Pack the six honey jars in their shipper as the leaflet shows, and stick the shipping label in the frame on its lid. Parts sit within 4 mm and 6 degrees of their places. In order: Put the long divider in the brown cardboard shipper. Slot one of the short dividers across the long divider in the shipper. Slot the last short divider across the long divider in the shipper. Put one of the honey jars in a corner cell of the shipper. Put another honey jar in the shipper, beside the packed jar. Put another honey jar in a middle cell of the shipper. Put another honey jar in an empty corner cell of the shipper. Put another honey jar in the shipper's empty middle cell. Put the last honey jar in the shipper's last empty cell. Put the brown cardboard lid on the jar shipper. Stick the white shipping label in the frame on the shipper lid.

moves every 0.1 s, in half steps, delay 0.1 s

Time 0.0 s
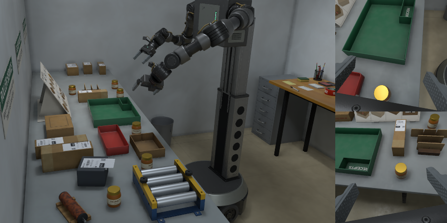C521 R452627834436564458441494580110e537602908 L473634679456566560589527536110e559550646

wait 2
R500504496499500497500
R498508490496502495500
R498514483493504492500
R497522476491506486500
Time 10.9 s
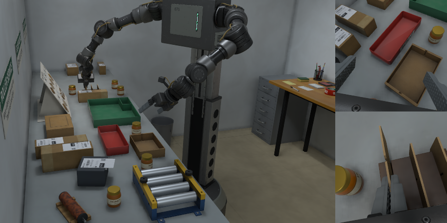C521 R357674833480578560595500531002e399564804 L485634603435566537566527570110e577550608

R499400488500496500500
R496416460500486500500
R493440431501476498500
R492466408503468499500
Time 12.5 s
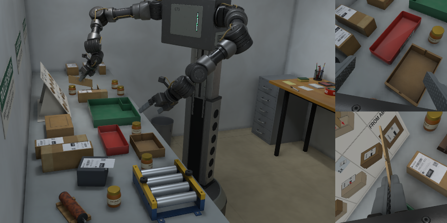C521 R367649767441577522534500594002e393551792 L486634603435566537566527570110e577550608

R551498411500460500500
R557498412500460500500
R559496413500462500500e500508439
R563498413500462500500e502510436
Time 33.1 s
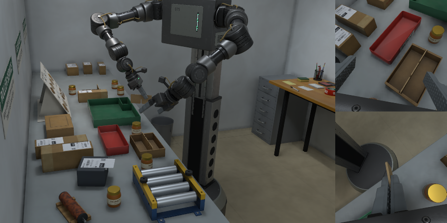C521 R477648693556583497494500400002e406555736 L486634602435566537566527570110e577550608

B501500501
B507500506
B517500517
B530501526
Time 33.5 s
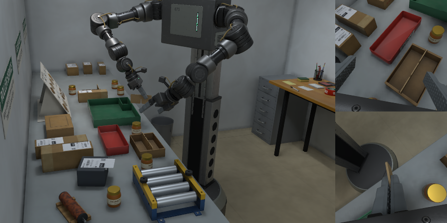C521 R477648691556583497496499400002e404555728 L488633601434566535565527571110e581550606

R498502490 L500506491 B541501531
L498506490 B550501538
B557501547
R501500498 B561502553
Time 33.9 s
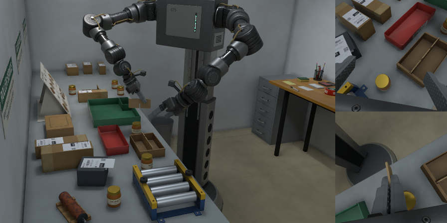C521 R476648670556583503507500400002e400555704 L497634582431566528557527578110e587550599

L503500499 B561502556
B560502557
B555501552
B548501546
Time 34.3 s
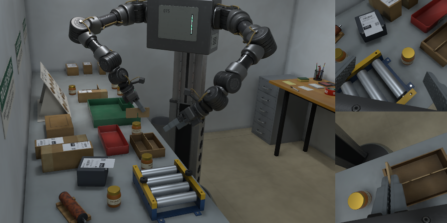C521 R478648637555582513524500403002e397555657 L513634553427566516543527586110e599550586

B539500539
B528500529
B515499516
R498498508 L498494508
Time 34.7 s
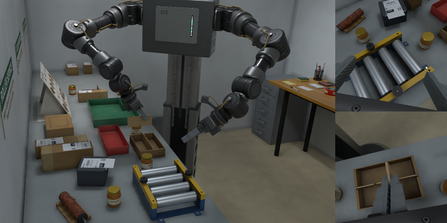C521 R482648614553582520535500406002e399555624 L527635535425566507532526591110e609550578

hold
hold
hold
hold
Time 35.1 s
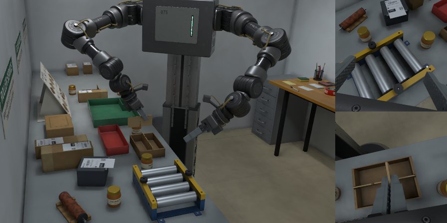C521 R482648615553583520535500406002e399555624 L527633536426566506532527591110e609550578

hold
hold
hold
L498498504
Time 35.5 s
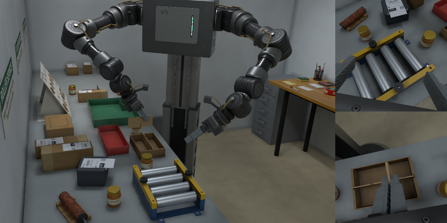C521 R482648614553582520535500407002e399555624 L528634535425566506532527591110e609550578

hold
B500500500
R510506503 L501500498
R520514510
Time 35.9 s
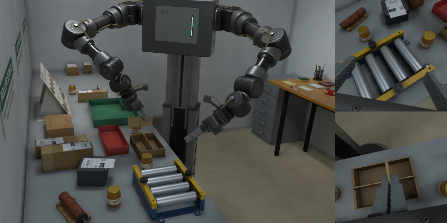C521 R482648614553583520535500407002e399555624 L527634536425566506532527591110e609550578

R529522517500502500500
R533524519
R529520517
R523516512
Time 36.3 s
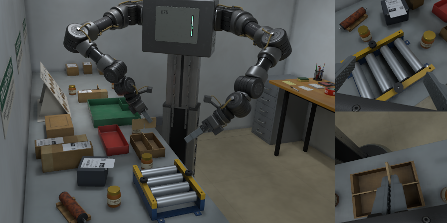C521 R488653618553582520535500406002e404560623 L528634536425566506532527591110e609550578

R512510506500502500500
hold
hold
hold
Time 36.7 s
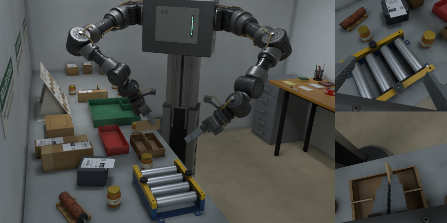C521 R491655619553583519534500406002e405562622 L528634536425566506532527591110e609550578

R503518504500498500500
R508540506
R510556507500498500500
R506560505
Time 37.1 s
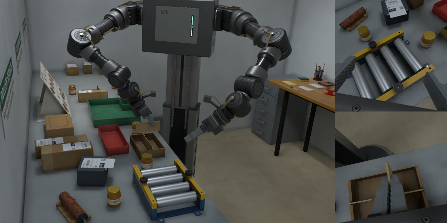C521 R491658619553582520535500406002e406565623 L528634536425566506532527591110e609550578

R503552504
R499540502
R499532502
R499526502
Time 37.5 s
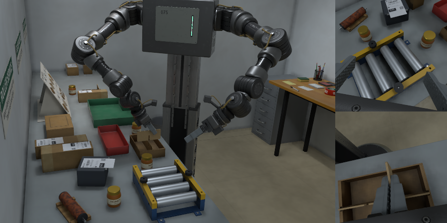C521 R492669620553582520535500406002e410572624 L528634536425566506532527591110e609550578

R500526500
R501524498
R500524500
R500526500
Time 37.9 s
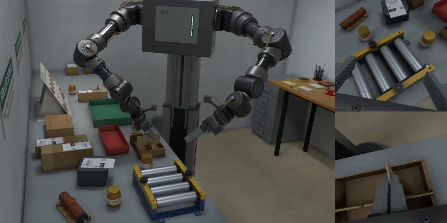C521 R492675620553582520535500406002e412577625 L528634536425566506532527591110e609550578

R500528500
R500530500
R499528502
R499522502
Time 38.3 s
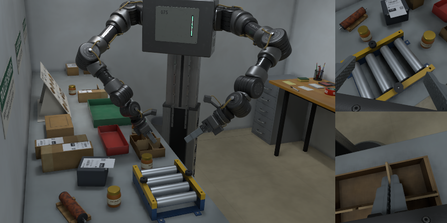C521 R492681620553582520535500406002e414580625 L528634536425566506532527591110e609550578

R500512500
hold
R500502500
hold
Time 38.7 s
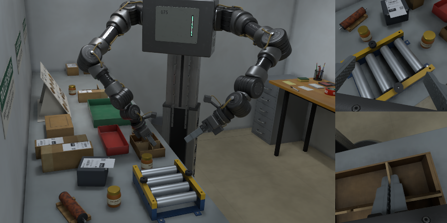C521 R492683620553582520535500406002e415582626 L528634536425566506532527591110e609550578

R500502500500500500516
hold
hold
hold
R500496500
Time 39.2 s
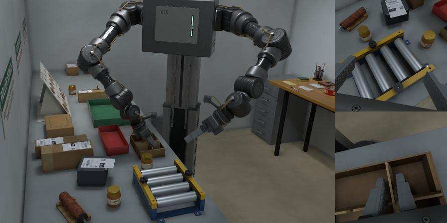C521 R492684620553582520535500406018e415582626 L528634536425566506532527591110e609550578

R500480500
R500462500
R500446500
R500434500
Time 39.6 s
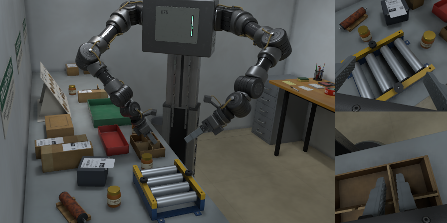C521 R492679620553582520535500406018e414579625 L528634536425566506532527591110e609550578

R500426500
R500420500
R499434502
R502452501500500500514e489464492
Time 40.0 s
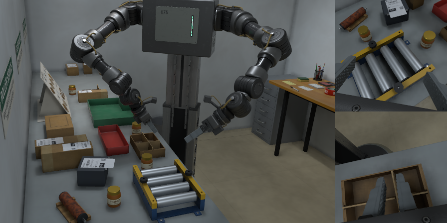C521 R492662620553583520535500406018e407568623 L528634536425566506532527591110e609550578

R500476500
R500492500
hold
hold
hold
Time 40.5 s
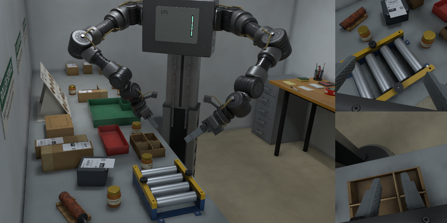C521 R492659620553583520535500406032e407565622 L528634536425566506532527591110e609550578

B501500496
B505500483
B511500466
L492502498 B517499449
R491502495 B520499439
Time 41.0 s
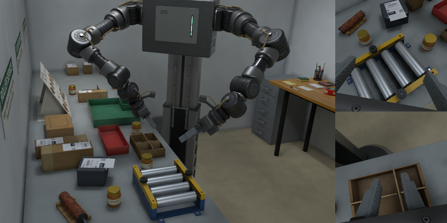C521 R489658620553583517531500405032e403565626 L520633534426566510536527589110e603550572

R492502498 B522499433
L497500501 B522499433
B520499439
B516499451
